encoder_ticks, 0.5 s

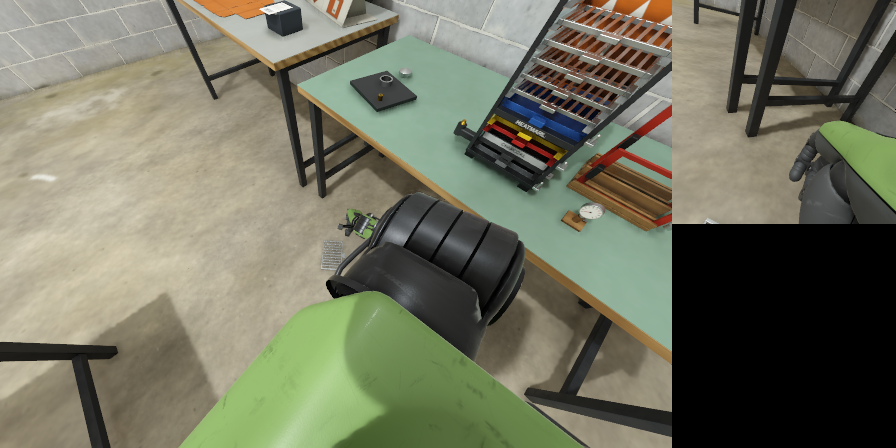R joints -10 29 61 -22 72, 370 -458 350, 21 15 -97, 59 -81 0, 29, tips 16 17 107, 16 78 108, 7 43 74, -10 40 66. Torso joints 469. Base. Head -50 60. Camera 93 -52 1208, 32 -39 -86, -77 -64 0
1938,2375,2747,1802,2863,29,16,17,107,16,78,108,7,43,74,-10,40,66,469,0,0,2048,1474,2729

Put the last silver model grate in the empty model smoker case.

1940,2374,2742,1805,2862,29,15,16,106,16,78,108,7,43,75,-10,41,66,416,0,0,2048,1476,2730
